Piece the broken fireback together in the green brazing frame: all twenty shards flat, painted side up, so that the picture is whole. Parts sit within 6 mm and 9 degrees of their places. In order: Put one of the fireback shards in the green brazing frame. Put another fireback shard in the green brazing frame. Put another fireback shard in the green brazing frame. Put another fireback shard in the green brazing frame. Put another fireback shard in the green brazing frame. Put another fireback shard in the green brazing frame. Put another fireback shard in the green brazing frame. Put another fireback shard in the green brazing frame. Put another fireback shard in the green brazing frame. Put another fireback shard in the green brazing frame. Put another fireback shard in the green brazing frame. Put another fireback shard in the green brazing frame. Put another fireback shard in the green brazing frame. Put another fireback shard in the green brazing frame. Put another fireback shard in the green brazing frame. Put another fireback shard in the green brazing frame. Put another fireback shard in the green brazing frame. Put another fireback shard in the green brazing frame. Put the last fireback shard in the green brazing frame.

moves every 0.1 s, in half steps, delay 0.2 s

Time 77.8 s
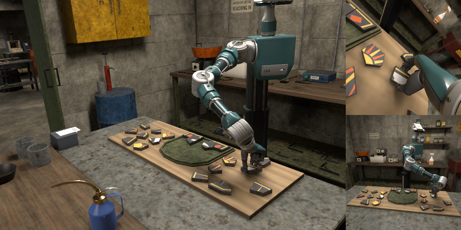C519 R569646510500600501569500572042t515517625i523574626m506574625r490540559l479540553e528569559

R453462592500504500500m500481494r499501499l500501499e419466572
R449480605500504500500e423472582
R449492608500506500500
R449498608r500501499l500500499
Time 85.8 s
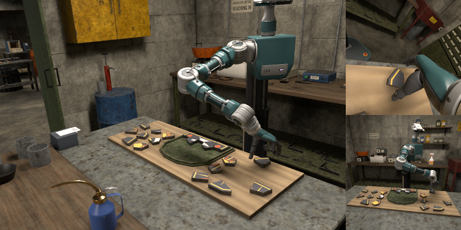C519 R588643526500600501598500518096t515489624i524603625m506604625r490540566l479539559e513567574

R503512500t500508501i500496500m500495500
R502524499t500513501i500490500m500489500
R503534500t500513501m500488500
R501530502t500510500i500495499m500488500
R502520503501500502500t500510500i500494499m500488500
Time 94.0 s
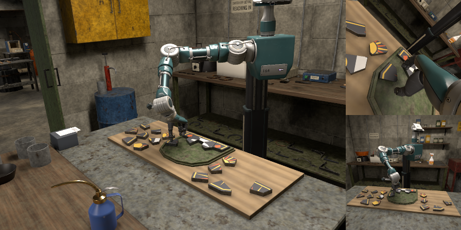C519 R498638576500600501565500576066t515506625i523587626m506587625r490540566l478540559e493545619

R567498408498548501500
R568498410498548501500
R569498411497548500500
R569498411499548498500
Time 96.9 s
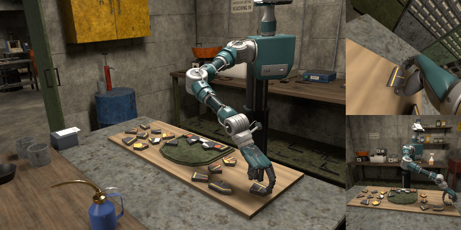C519 R569643475500600501557501418068t515505625i523588626m506588626r490540566l479539560e522566563

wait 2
R502506503
R502514503498502501500
R503524505
R502526503
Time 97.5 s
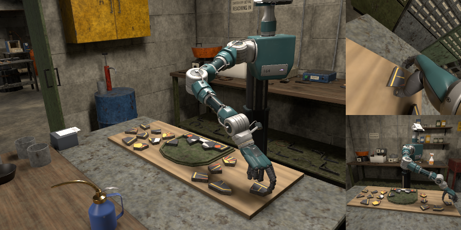C519 R569643475500600501557501418077t515501625i523592626m506593625r490540566l479539560e522567563

R502522503
R501514502
R502506503
hold
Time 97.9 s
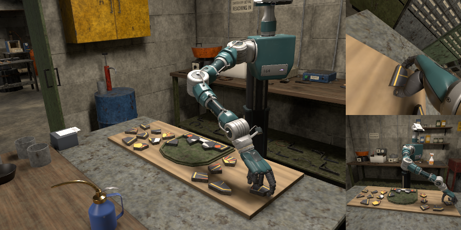C519 R569648475500600501556501417077t515501625i523592626m506593625r490540566l479539560e523569563

hold
Rt500502500i500499500m500497500
Rt500507500i500493500m500492500
Rt500511500i500490500m500488500
Rt500511500i500490500m500488500
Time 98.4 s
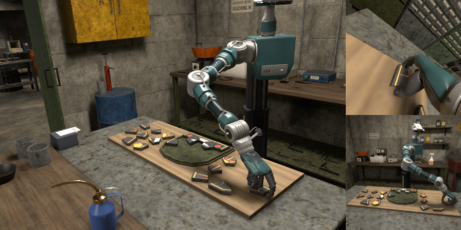C519 R569650475500600501556500417077t515501625i523592626m506593625r490540566l479539560e524570563

Rt500510500m500488500
Rt501504500i500499500m500498499
Rt502519498i500492500m500492498r500500498l500500498
Rt503534493i499485498m500486495r500500497
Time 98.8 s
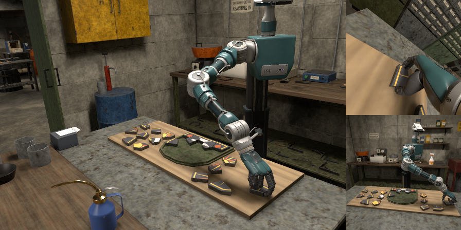C519 R569650475500600501556500417059t515509625i523584626m506581626r490540566l479539560e524570563

Rt503537492i499482498m500483496l501500497
Rt503538491i498479497m500480495r500500497
Rm499479495r500500497l501501497
hold
Rt503538490m499480495r500500497l500500498
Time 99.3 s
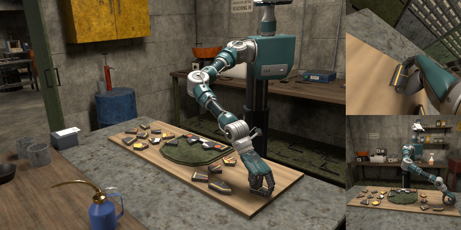C519 R569650475500600501556501417056t515512625i524584626m506581625r490540563l479539557e524570563

R502498503i499480497l500500498
R502494503r500501497l500500498
R502488503
R501472504500502500500l500501498
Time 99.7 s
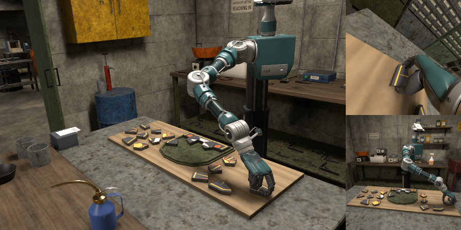C519 R569650475500600501556501417056t515512625i523583626m506581625r490540559l479539554e524570563

R496448508500504500500e482468506
R484438519500514500500r499501499
R472442532498526501500
R464462543500536500500
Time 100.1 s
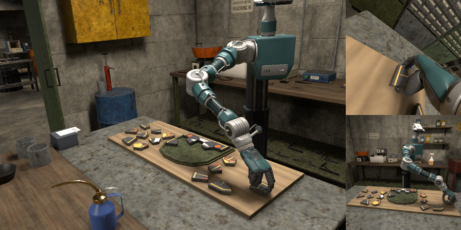C519 R569646476500600501555501416056t515512625i523583626m506581625r490541557l479540552e522567564

R466478542500540500500r500501499l500501499
R468490538500542500500
R471494535500542500500
R469494536500542500500
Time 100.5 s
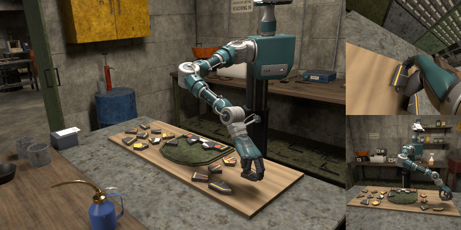C519 R563638482500600501539501408056t515512625i523583626m506581625r490542557l479541551e513560571

R468496538500542500500
R468496538500542500500
R469496536500540500500
R469496536500540500500
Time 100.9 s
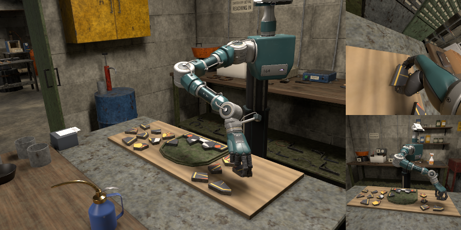C519 R556637490500600500508500400056t515512625i523583626m506581625r490542556l478542551e508561577

R469498536500540500500
R469498536500540500500
R469498536500540500500
R468496538500542500500
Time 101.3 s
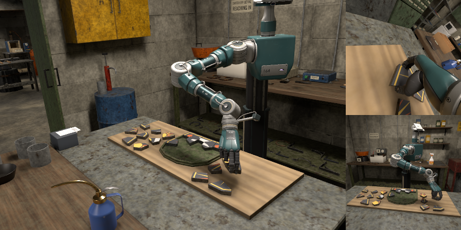C519 R550637496500600500483500401056t515512625i523583626m506581625r490542556l478542551e505561583

R469496539501542502500e494494509
R469496536501540502500
R469496536500540500500
R468498538500540500500
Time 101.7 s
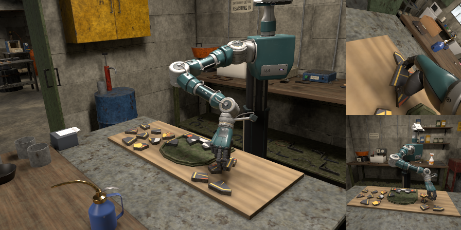C519 R542638504500600500452500412056t515512625i523583626m506581625r490542556l478542551e504561586

R468496538500540500500
R469496536501540502500
R469498536501540502500
R469498536500540500500
